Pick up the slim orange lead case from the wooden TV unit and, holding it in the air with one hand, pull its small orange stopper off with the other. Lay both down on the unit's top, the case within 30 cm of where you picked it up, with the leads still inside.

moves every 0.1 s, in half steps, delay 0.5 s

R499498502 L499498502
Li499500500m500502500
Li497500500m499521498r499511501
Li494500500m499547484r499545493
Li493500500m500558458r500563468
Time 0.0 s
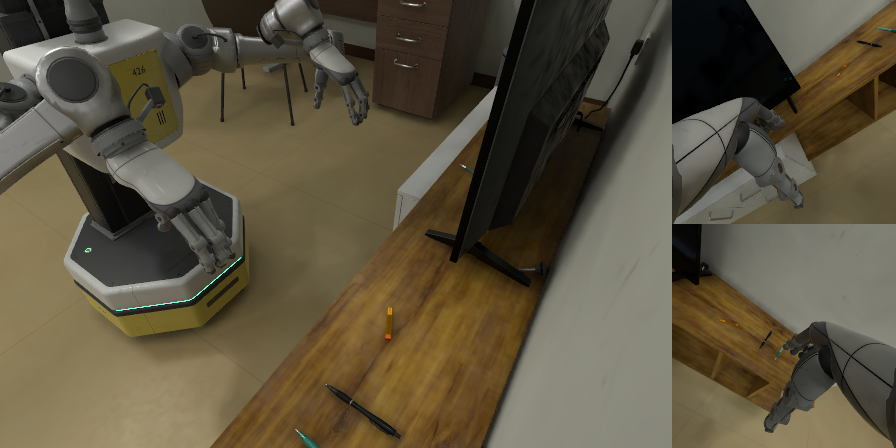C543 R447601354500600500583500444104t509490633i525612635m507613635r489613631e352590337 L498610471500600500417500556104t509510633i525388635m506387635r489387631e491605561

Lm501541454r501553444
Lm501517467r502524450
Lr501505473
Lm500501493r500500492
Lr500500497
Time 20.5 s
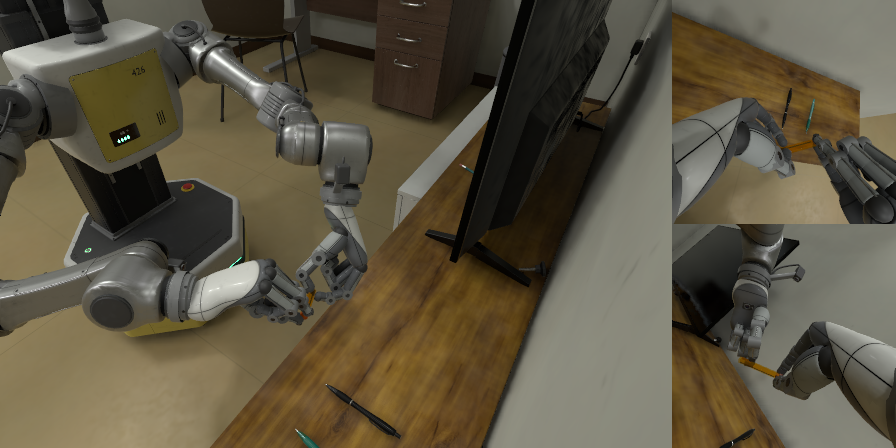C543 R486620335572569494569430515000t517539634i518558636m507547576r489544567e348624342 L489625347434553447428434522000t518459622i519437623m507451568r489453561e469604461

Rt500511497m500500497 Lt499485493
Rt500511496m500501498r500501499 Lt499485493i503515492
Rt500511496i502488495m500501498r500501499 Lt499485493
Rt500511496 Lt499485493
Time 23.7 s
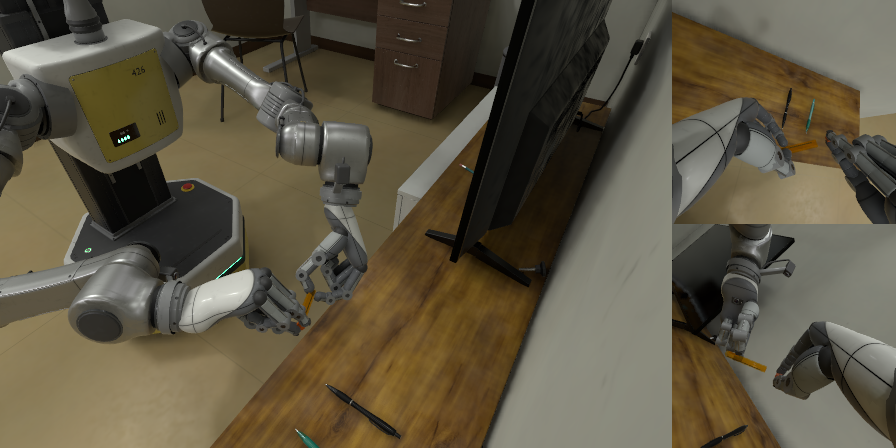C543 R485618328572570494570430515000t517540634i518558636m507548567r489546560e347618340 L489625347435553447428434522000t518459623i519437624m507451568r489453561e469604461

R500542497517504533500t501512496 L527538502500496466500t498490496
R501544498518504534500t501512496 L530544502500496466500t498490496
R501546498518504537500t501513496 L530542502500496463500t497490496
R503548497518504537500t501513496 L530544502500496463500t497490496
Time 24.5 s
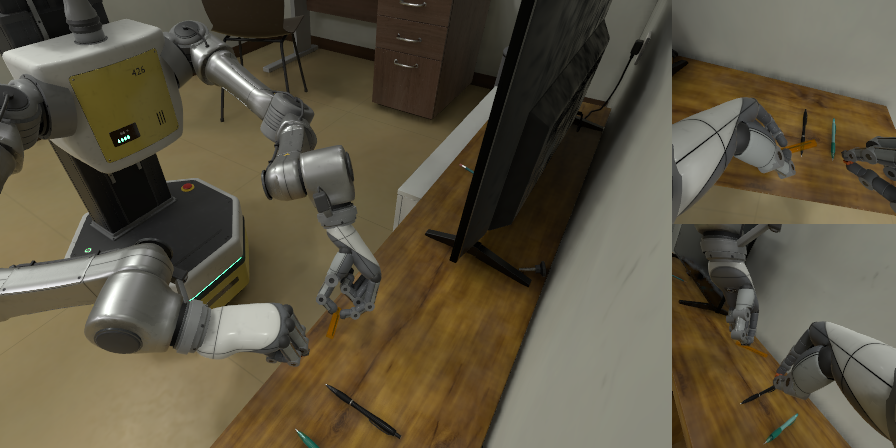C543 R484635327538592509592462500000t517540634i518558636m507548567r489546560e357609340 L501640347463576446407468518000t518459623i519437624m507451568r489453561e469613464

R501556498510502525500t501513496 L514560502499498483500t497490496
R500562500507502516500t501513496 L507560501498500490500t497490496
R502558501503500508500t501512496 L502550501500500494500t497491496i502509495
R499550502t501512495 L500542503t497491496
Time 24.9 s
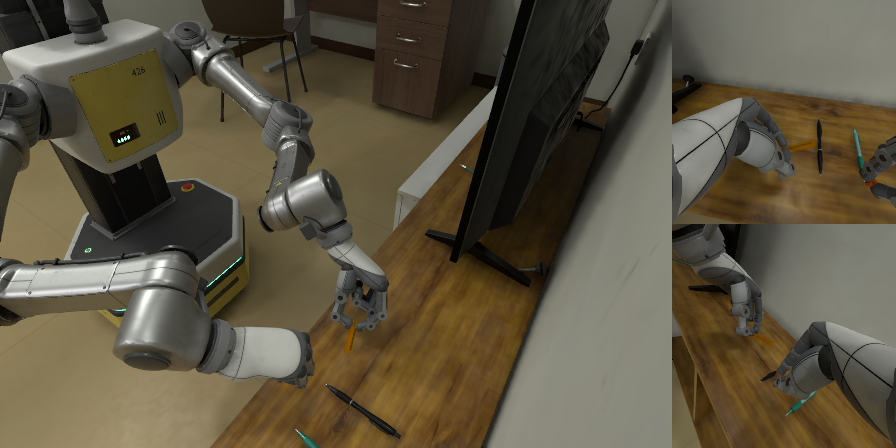C543 R484645326518597519598483494000t517540634i518558636m507548567r489546560e365607342 L507649347482583447402488516000t518459623i519437624m507451568r489453561e468617464

R499536502499500502500t501513495 L500530503t497490496
R499526502t501513496e510508506 L499522502t497490496
R500512503t501512496 L497512503t497490496
Rt501512496 Lt497491496
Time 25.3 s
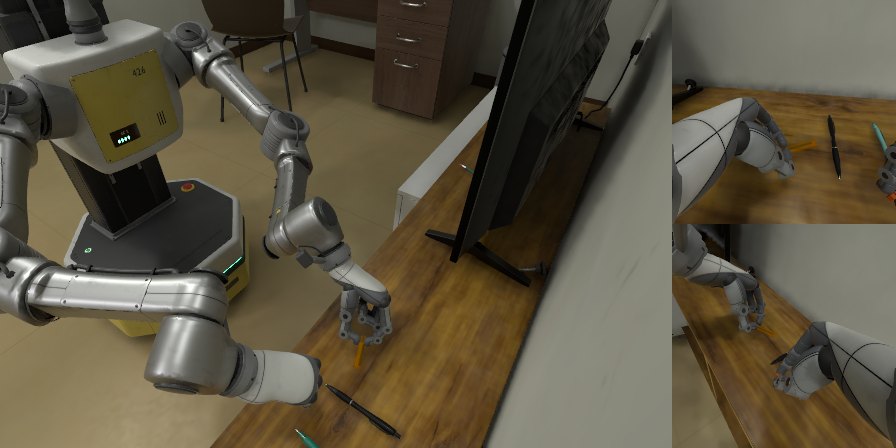C543 R484659326503596526600499493000t517540634i518558636m507548567r489546560e376609347 L510663347492584447401500515000t518459623i519437624m507451568r489453561e465624464

Rt501513496 Lt497491496i501509496
Rt501513496 Lt497491496
Rt501512496i502488495 L500502503t497491496i501508496
Rt501506498i501494498 Lt499496498i501504498
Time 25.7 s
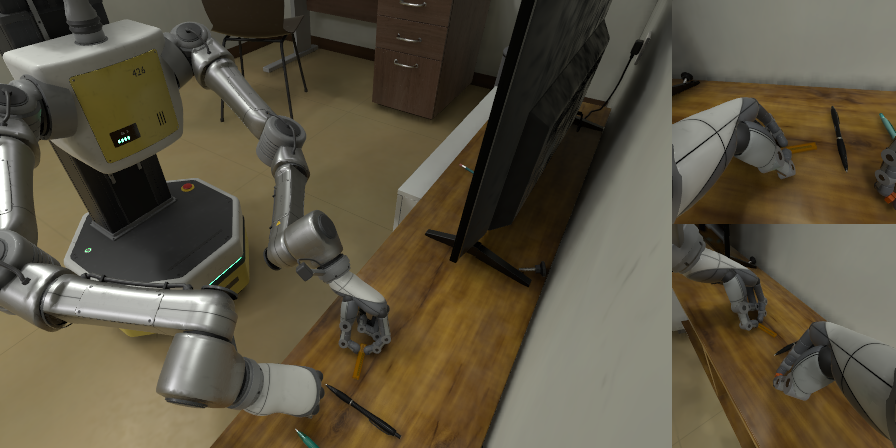C543 R484665326502597526600500493000t517540634i518558636m507548567r489546560e377611347 L510668347492584447401500515000t518459623i520437623m507451568r489453561e464627464

R499498502t500500499i500500501 Lt500499500i501500500
Rt500499500 Lt500501500i500499500
Rt500499500i500500499
Rt500499500i500500499 Lt500502500i499498500
Rt500499500i500502499 Lt500502500i500497500
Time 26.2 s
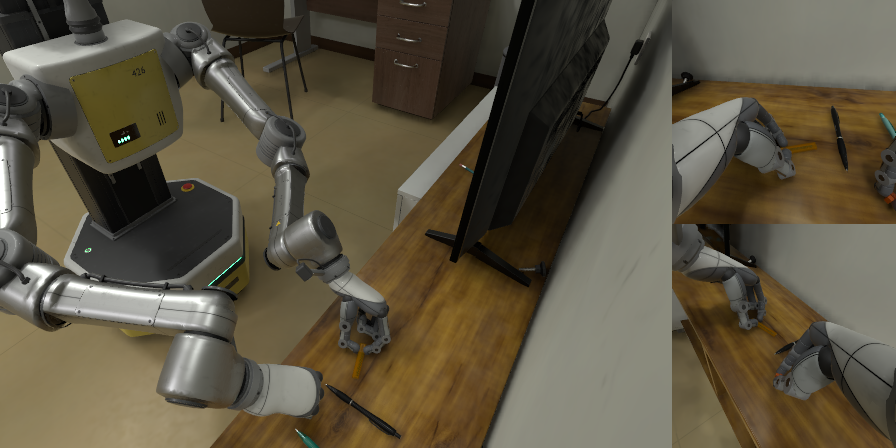C543 R484665326502597526600500493000t517540634i518558636m507548567r489546560e377612347 L510668347492584447401500514000t518460622i519438623m507451568r489453561e464627464

Rt499495500i499506500m500500501r500499501 Lt499506500i499494500m500500501r500501501
Rt498491500i498511499m500499505r500498505 Lt499509500i499491500m500501506r500502505
Ri499510500r500499507 Lt499507500i499495500r500501506
Rt499497500i499506500m500499508r500500507 Lm500500506r500501506
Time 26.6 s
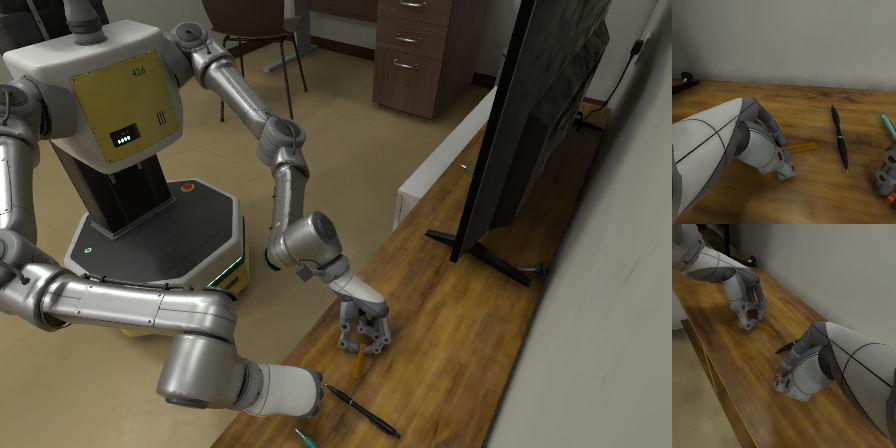C543 R484665326502597526600500493000t516538634i518559636m507548567r489546560e377612347 L510668347492584447401500514000t518460622i520437623m507451568r489453561e464627464

Rm500500505r500499506 Lm500500506r500501505
Rm500501504 Lt500501500i499500500m500500506r500501504
R500490503i500501500m500500502r500499503 L500490503m500501504r500501503
R500478503m500499503 L500480503t500501500m500500502
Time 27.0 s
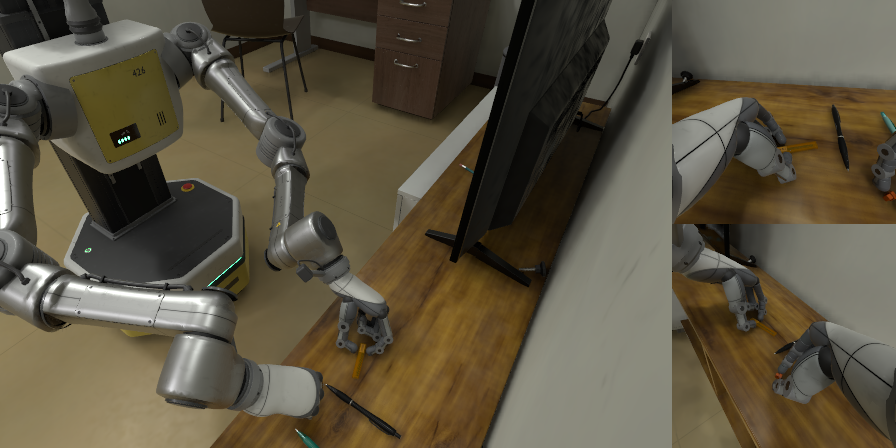C543 R484665326502597526600500493007t516533634i517565635m507548569r489545561e377612347 L510668347492584447401500514008t517466622i519431623m507452569r489455562e464627464

R497460500t500498500i500502500m500500502 L498466506i500499500m500500501
R491446498t500499500i500501500m500500502 L493456508t500501500
R483434496t499496500i499503500 L491446516t500503500i500497500
R474424488t500499500i500501500 L488440529t500501500i500499500e532488527
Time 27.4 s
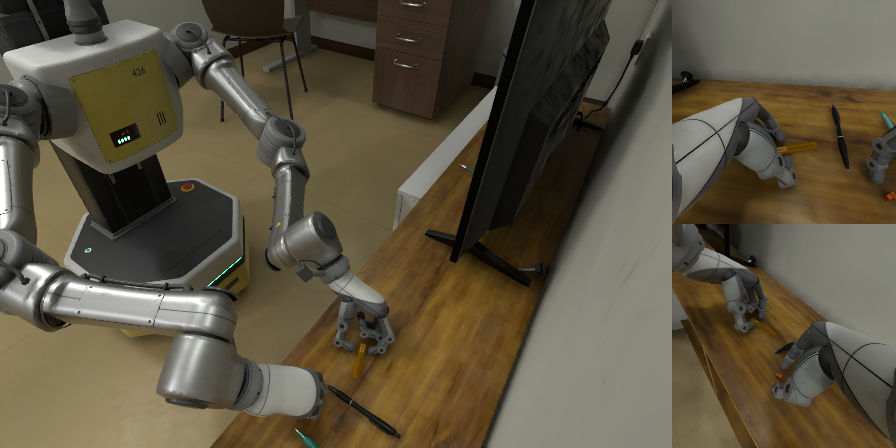C543 R484665326502597526600500493013t515530634i516571635m507547576r489544570e377612347 L510668347492584447401500514013t516470622i518429623m507453578r489456570e464627464

R468426485t500496500i500503500 L483438541t499504500i499497500e538492538
R468434485t500498500 L481440547t500501500i500499500e537494540
R471448488t500497500i500503500 L481448547t499504500i499496500e531498537
R479458490t499495500i500506500 L483454541t500502500i500498500e525496529
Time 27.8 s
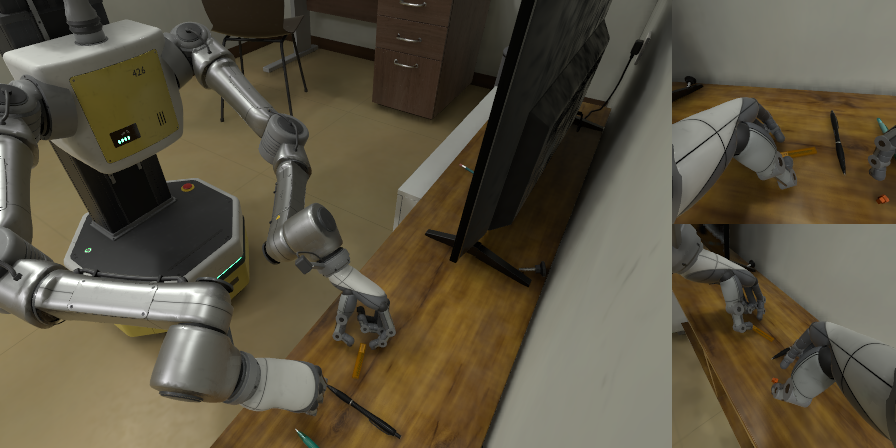C543 R483659325502597526600500493015t515529634i517573635m507547579r489544571e376609346 L510663348492584447401500514014t516471622i518428623m507453580r489457571e466625465

R487474497t499493500i500507500 L485462532t499504500i499497500e517496523
R493488499 L489472525t499506500i499495500e511496515
R497496500 L491482516i499495500e506498508
Rt500499500 L496492507e502498501
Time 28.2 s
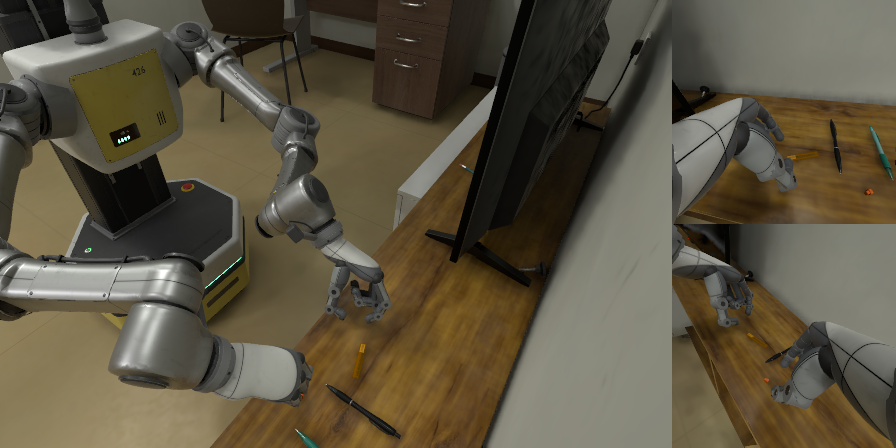C543 R477643322502597526600500492020t514525634i517576635m507547580r489544571e369601342 L506649356493584446401501514019t516474622i517425623m507453580r489457571e475624475

hold
hold
hold
hold
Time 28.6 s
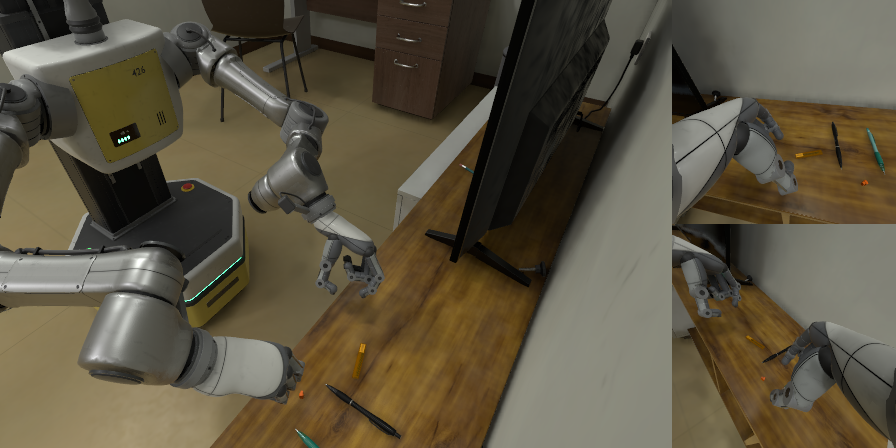C543 R475639320502597526600500493030t513519634i517583636m507547580r489544571e368599342 L503642362493584446401500514027t515479622i517420623m507453580r489457571e478623479

hold
hold
hold
hold
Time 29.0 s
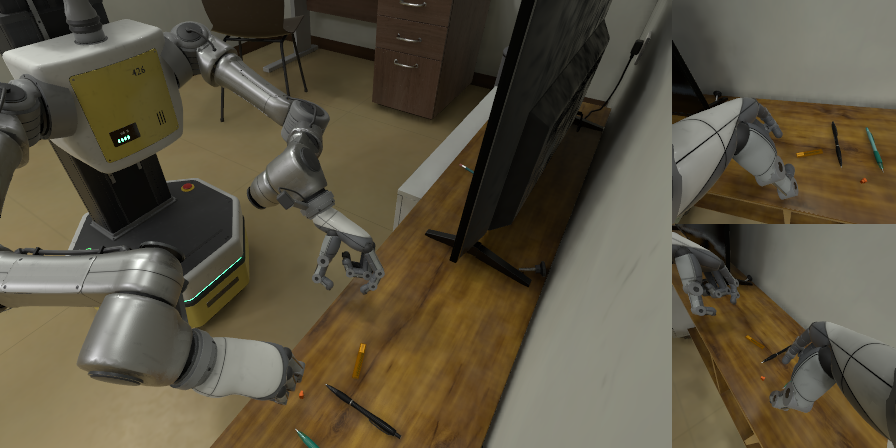C543 R475639320502597526600500493030t513518634i517583636m507547580r489544571e368599342 L503642362492584447401500514030t515481622i516418623m507453580r489457571e478623479

hold
hold
hold
hold
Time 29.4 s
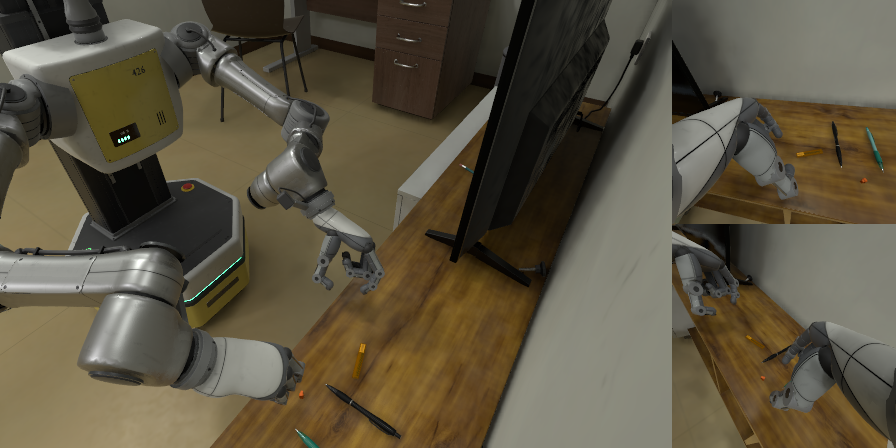C543 R475639320502597526600500493030t513518634i517583636m507547580r489544571e368599342 L503642362492584447401500514030t514481622i516418623m507453580r489457571e478623479

hold
hold
hold
hold
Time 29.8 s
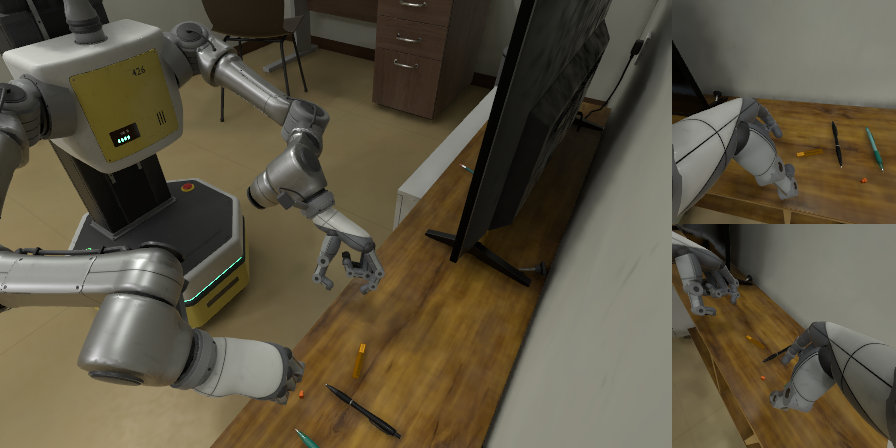C543 R475639320502597526600500493030t513518634i517583636m507547580r489544571e368599342 L503642362492584447401500514030t514481622i516418623m507453580r489457571e478623479

done
